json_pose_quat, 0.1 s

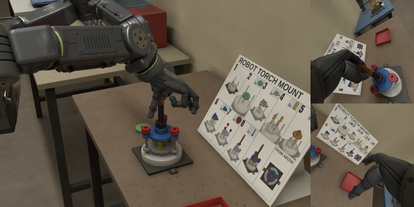R 487 -295 292, 0 0 -100, 100 0 0, 81, tips 13 -11 103, 20 89 104, 5 90 105, -8 33 56, -18 33 50. L 525 -60 221, 0 0 -100, -65 76 0, 14, tips 12 -25 104, 18 -53 106, 3 -50 105, -10 -45 102, -23 -47 92. Base. Camera 260 -1041 715, 22 86 -46, 97 -25 -2
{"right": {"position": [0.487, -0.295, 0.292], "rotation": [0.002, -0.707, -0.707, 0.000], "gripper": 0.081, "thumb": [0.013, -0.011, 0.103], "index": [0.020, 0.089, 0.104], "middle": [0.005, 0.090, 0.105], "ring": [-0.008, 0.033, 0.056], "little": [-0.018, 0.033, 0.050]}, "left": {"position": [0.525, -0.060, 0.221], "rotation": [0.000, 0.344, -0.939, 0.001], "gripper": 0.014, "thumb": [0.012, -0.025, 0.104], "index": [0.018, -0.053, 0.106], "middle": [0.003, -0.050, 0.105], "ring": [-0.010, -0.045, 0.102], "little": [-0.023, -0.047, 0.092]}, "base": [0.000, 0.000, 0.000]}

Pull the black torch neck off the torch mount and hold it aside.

{"right": {"position": [0.486, -0.295, 0.292], "thumb": [0.013, -0.010, 0.103], "middle": [0.006, 0.090, 0.105], "ring": [-0.009, 0.034, 0.056]}, "left": {"position": [0.523, -0.060, 0.238], "rotation": [0.000, 0.344, -0.939, 0.002], "gripper": 0.000, "thumb": [0.016, -0.050, 0.093], "index": [0.017, -0.034, 0.099], "middle": [0.004, -0.045, 0.102], "little": [-0.023, -0.046, 0.092]}}
